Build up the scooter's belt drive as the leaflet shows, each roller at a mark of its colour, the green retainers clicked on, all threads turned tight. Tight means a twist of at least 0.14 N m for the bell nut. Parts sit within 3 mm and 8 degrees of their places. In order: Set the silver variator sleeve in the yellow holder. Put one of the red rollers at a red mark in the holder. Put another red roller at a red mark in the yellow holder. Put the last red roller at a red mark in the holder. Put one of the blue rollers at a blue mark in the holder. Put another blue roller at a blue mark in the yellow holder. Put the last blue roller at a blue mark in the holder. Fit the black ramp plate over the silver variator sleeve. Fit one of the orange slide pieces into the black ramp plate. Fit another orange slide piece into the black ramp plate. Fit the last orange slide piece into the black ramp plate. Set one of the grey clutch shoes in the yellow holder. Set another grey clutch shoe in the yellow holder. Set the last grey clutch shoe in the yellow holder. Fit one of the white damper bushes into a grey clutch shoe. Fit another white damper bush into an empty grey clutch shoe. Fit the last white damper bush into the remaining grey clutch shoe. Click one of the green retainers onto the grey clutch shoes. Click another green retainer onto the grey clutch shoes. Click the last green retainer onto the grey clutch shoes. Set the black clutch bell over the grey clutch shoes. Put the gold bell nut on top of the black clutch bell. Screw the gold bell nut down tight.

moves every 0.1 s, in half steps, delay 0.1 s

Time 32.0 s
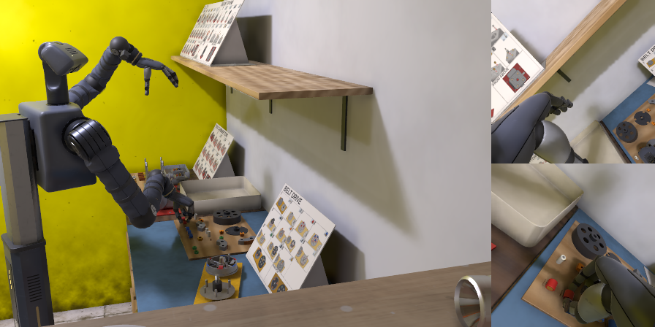C514 R433689758500600500596500527003t515534624i515561625m507544574r490540566l479539559e409650670 L416553761523597510404524487096t515512623i521394624m504394625r487393622l472396602e337552807

Rt500502499i500498499
Rt501506498i501494498m500500498r500500498l500500499
Rm500500497r500500497l500500497
Rt501507498i501493498
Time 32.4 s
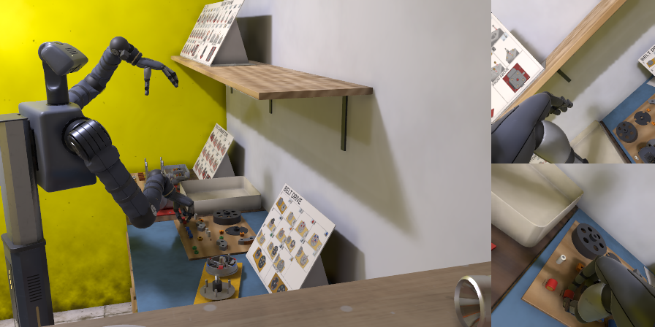C514 R433689758500600500596500527002t515535624i516560625m507544573r490540564l479539558e409650670 L416553761523597510404524487096t515512623i521394624m504394625r487393622l472396602e337552807

Rm500500497r500500497l501500497
Rm500500497r500500497
Rm500500497l501501498
R500496500m500500497r500500497l500501498
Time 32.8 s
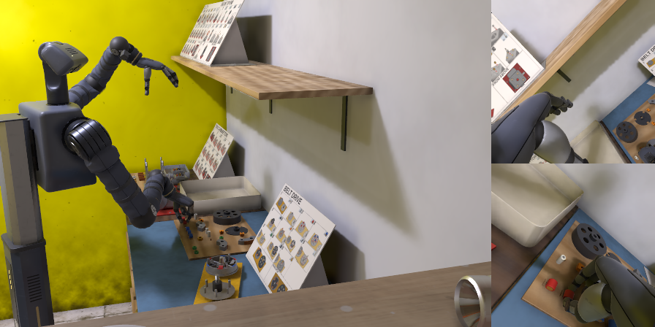C514 R433689758500600500596500527002t515535624i516560625m507544569r491540561l479539555e409650670 L416553761523597510404524487096t515512623i521394624m504394625r487393622l472396602e337552807

R500478498
R502456494m500500497r499501498l500501498
R514438474500496502500
R526430450502492506500
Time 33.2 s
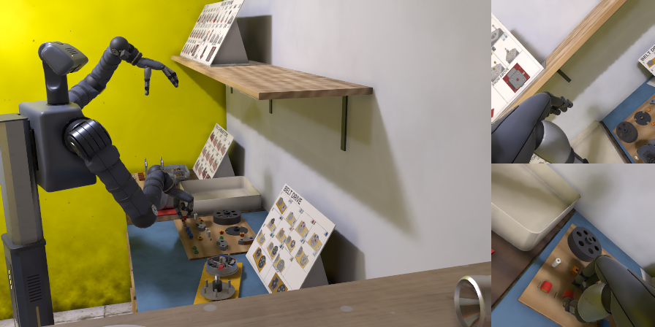C514 R434680755500600500596500528002t515535624i516560625m507544566r490541558l479541553e411650668 L415553761523597510404524487096t515512623i521394624m504394625r487393622l472396602e337552807

R535440426502490508500m500500499r500501499e543500436
R543458410502486510500e543500416
R547474402502484510500e537498402
R545486398502482510500e531492394
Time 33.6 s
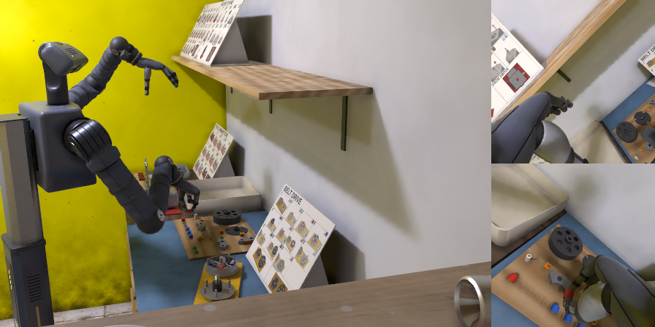C514 R443670737493600502592506538002t515535624i516560625m507544565r490542558l479541552e420650651 L416553761523597510404524487096t515512623i521394624m504394625r487393622l472396602e337552807

R545492398500480510500e527486388
R545494398500480510500e523478386
R543498396500476508500
R541498396502472506500
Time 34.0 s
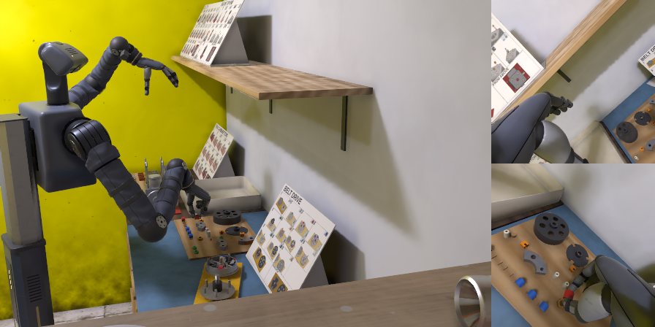C514 R452669714486599501584512553002t515535624i516560625m507544565r490542557l479541552e425645625 L416553761523597510404524487096t515512623i521394624m504394625r487393622l472396602e337552807

R537496396502470504500
R533496394502468502500
R531496394502468500500
R529494392504468496500
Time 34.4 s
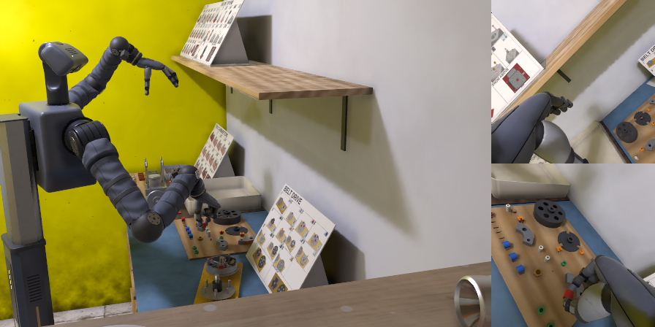C514 R460668691485599499569512571002t515535624i516560625m507544565r490542557l479541552e426631598 L416553761523597510404524487096t515512623i521394624m504394625r487393622l472396602e337552807

R527494392506472494500
R525496392506480494500
R525500400508486496500e467408424
R525506408508490496500e450458448
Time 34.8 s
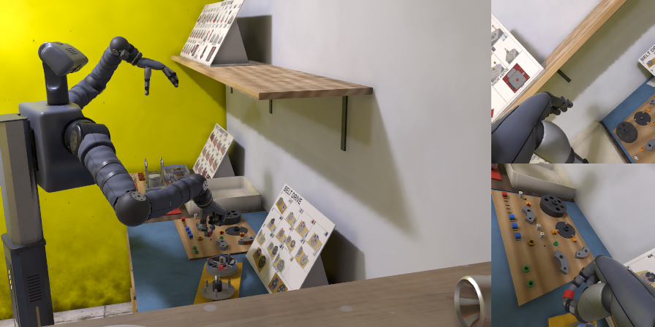C514 R466667668489599502557505582002t515535624i516560625m507544565r490542557l479541552e420608577 L416553760523597510404524487096t515512623i521394624m504394625r487393622l472396602e337552807

R523518414506494496500e442494465
R521530420504496496500
R515536442502498496500
R508540470
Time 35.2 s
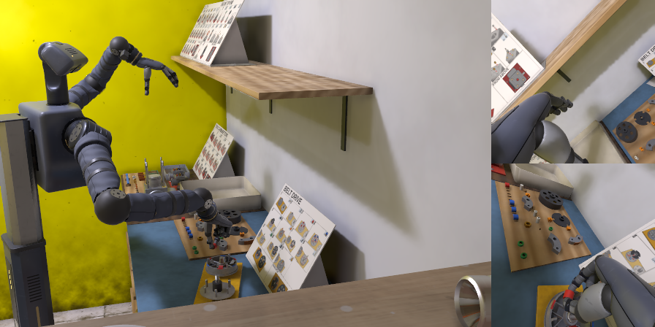C514 R471673652492600506554499584002t515535624i516560625m507544565r490542557l479541552e410609572 L416552760523597510404524487096t515512623i521394624m504394625r487393622l472396602e337552807

R502532488
R500518498
R500510500
R500508500
